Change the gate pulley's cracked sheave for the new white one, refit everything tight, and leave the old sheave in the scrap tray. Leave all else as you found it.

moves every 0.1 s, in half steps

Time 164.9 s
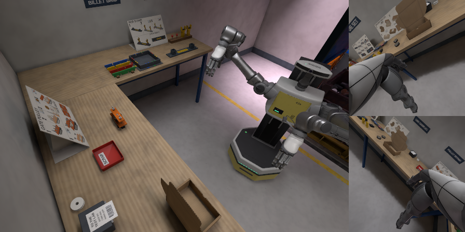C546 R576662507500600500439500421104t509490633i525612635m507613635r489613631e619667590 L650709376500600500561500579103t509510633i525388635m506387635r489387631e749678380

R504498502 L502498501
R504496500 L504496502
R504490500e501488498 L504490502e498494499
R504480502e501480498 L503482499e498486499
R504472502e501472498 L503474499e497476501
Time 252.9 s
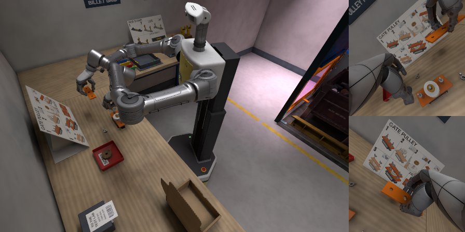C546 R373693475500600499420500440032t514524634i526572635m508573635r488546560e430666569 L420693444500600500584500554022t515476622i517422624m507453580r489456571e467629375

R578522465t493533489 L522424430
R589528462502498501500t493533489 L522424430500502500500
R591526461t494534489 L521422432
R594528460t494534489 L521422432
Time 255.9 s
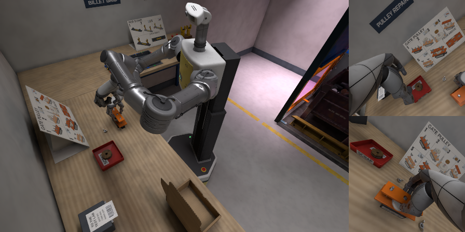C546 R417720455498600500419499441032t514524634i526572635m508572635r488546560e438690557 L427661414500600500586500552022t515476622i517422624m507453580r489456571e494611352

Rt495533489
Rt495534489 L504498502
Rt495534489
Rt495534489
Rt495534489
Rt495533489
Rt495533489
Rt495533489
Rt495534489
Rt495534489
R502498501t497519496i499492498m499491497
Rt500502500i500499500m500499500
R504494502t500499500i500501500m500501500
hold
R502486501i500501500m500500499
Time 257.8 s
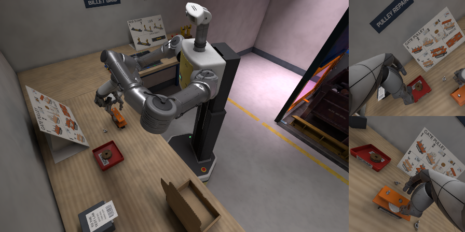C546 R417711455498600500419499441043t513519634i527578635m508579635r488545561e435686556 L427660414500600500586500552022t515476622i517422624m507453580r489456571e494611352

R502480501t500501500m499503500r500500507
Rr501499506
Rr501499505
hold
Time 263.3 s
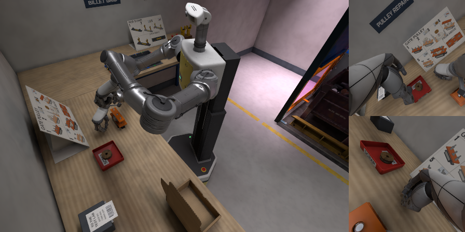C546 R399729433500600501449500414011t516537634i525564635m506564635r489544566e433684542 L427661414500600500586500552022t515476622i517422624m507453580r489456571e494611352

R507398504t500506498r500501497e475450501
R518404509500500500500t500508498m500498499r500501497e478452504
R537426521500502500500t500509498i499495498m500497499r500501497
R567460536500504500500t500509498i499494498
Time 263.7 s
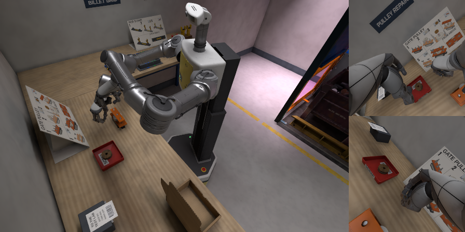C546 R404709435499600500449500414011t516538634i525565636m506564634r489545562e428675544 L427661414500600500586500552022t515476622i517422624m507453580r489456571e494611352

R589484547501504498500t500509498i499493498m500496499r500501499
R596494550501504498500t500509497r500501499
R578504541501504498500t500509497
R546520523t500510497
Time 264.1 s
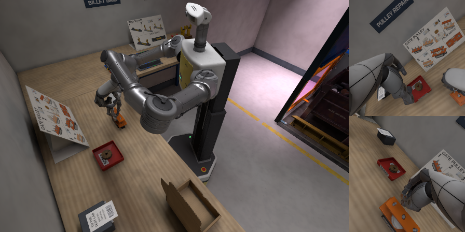C546 R422708445499600499446499416010t516538634i525564636m507563635r489546560e431680552 L428660414499600500586500552022t515476622i517422624m507453580r489456571e494611352

R521522511t500510497
R507510504t500508498i499495498m500498499
Rt499506498
Rt499506498
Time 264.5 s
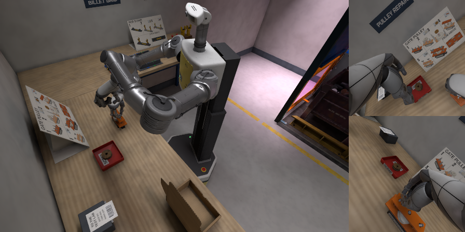C546 R424711446500600500446500416010t516537634i525564635m507563635r489546560e432682553 L427661414500600500586500552022t515476622i517422624m507453580r489456571e494611352

Rt499506498i499496499r500500501
R504504502t499507498
R504512502497502501500t499507498m500499499
R503516504496502500500t499507498
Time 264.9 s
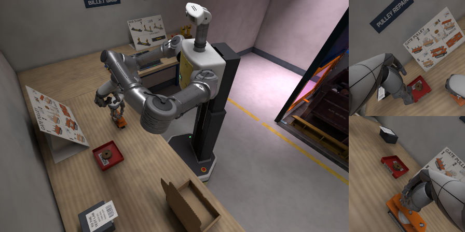C546 R425712446500600500445500416011t516537634i525565635m507563635r489546561e433684553 L427661414500600500586500552022t515476622i517422624m507453580r489456571e494611352

R503516504t499507498
R503512504t499506498
R502506501t499506498
Rt499506498
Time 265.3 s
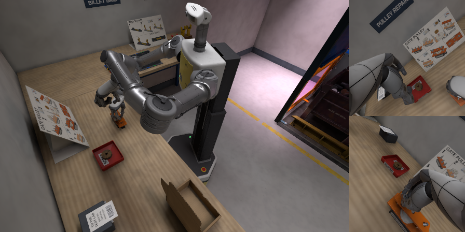C546 R425715446500600498445499417011t516537634i525565636m507564634r489546561e434686554 L427660414500600500586500552022t515476622i517422624m507453580r489456571e494611352

Rt499506498
Rt499506499
Rt499503499i500498499m500499500
Rt500500499i500499500m500499500
Rt500499500i500501500m500501500
hold
Rt500499500i500501500m500502500
Rt500499500i500502500m500502500
Rt499496500i500505500m500505500
Rt499492500i500509500m500508500r500498505
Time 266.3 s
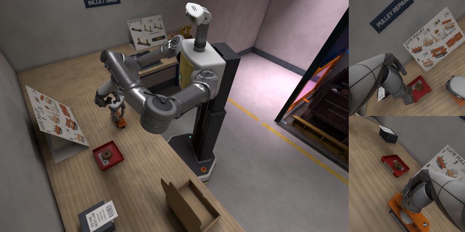C546 R425715446500600498445499416018t516534634i525568636m507568635r489546561e434686554 L427660414500600500586500552022t515476622i517422624m507453580r489456571e494611352

Rt498489500i500511500m500511500r500499506
Rt498488500i500511500m500512501r500499506
Rt498488500i500511500m500512501r500499505
Rt498489500i500510500m500510500r500499504
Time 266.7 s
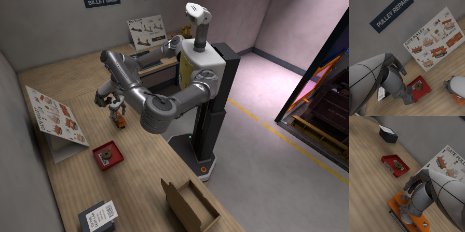C546 R425715446500600498445499416047t514520634i525582636m507582636r489544569e434686554 L427661414500600500586500552022t515476622i517422624m507453580r489456571e494611352

Rt499493500
hold
hold
hold
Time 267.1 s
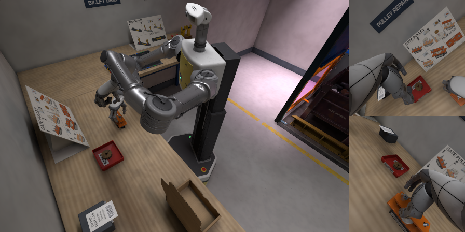C546 R425715446500600498445499416060t512513634i525589636m507588635r489544571e434686554 L427661414500600500586500552022t515476622i517422624m507453580r489456571e494611352

R505498485
R509498455502500501500
R503496436504502502500
R488496434
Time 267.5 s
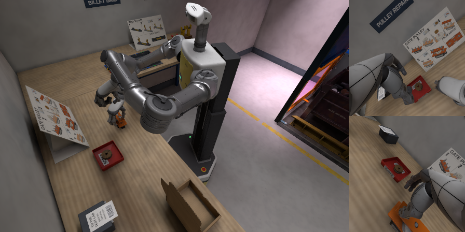C546 R425715436500600500444500417062t512510634i525589636m507588635r489544571e433686545 L427661414500600500586500552022t515476622i517422624m507453580r489456571e494611352

R469498455500500500500
R449498486t501504500e488480492
R451498522t501505500
R470498552t501505500
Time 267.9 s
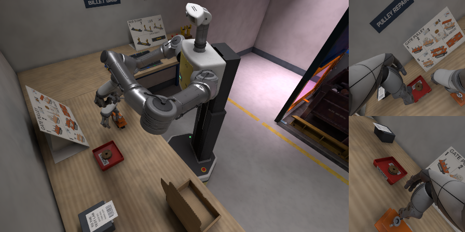C546 R415715434500600500444500417058t513515634i525589636m507588635r489544571e431682542 L427661413500600500586500552022t515476622i517422624m507453580r489456571e494611352

R502498559t500502500
R537500547
R556502517t499496500
R555500479
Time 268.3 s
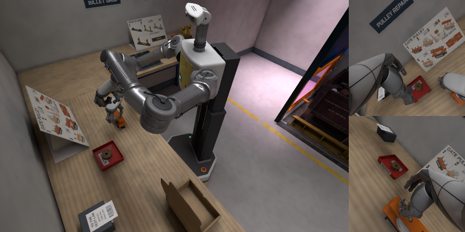C546 R422715441500600500444500417058t513514634i525589636m507588635r489544571e433684549 L427660414500600500586500552022t515476622i517422624m507453580r489456571e494611352

R533500452t499497500
R496500442
R464498460
R446498495t501505501
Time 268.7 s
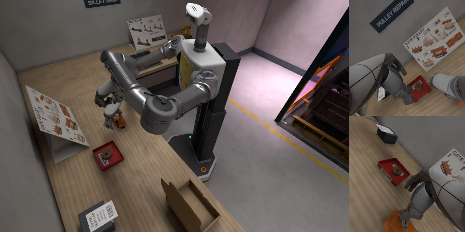C546 R420715431500600501445501417064t512509634i525589636m507588635r489544571e432684540 L428661413499600500586500552022t515476622i517422624m507453580r489456571e494611352

R453498530
R479498556t501504500e497492555
R513498558
R545500540
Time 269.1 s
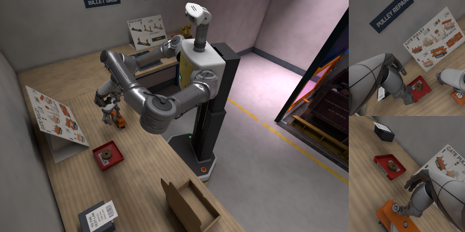C546 R417715441500600500444500417054t513518634i525589636m507588635r489544571e432683548 L427661414500600500586500552022t515476622i517422624m507453580r489456571e494611352

R557502506t499496500
R550500467t499495500
R522500446
R487498446
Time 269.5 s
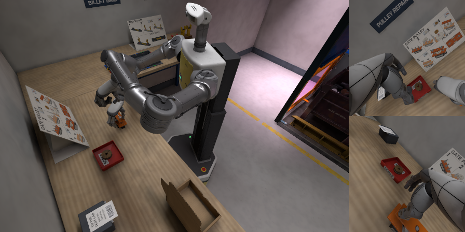C546 R424716434500600500445500417064t512509634i525589636m507588635r489544571e433685543 L428660414499600500586500552022t515476622i517422624m507453580r489456571e494611352

R459498470
R445498506t501505500
R459498538t501505500
R488498559t501504500
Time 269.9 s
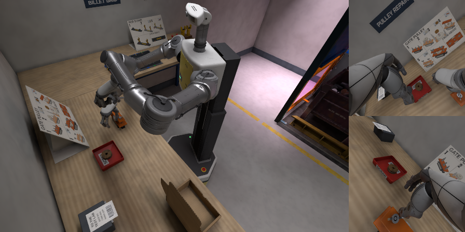C546 R415715436500600500444500417057t513516634i525589636m507588635r489544571e432683543 L427661413500600500586500552022t515476622i517422624m507453580r489456571e494611352

R521500555
R549500531t500497500
R556500495t499495500e505510489
R545500460t499495500e500504455
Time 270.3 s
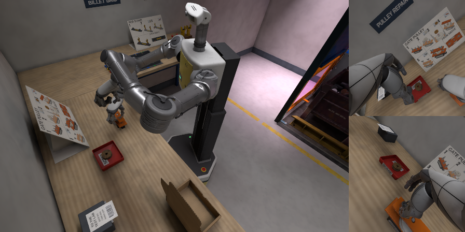C546 R424716440500600500444500417060t512513634i525589636m507588635r489544571e433685548 L427660414500600500586501552022t515476622i517422624m507453580r489456571e494611352

R514498445
R478500451
R453500479t501504500
R447498516t501506500
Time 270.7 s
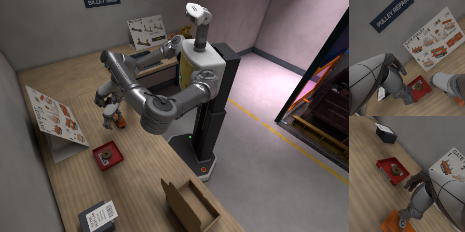C546 R418716432500600501444501417062t512510634i525589636m507588635r489544571e432684540 L428661413499600500586500552022t515476622i517422624m507453580r489456571e494611352

R466498546t501506500
R496498561
R530500551
R555500521t499496500
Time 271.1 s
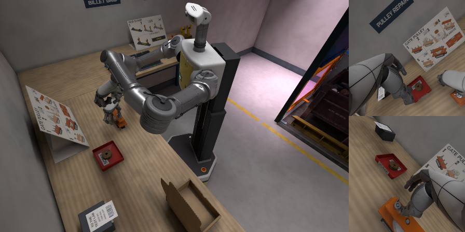C546 R419716442500600500444500417055t513518634i525589636m507588635r489544571e433684549 L427661414500600500586500552022t515476622i517422624m507453580r489456571e494611352

R555500485t499495500
R534500454t499497500
R508498448t500499500
R489498463e493488465
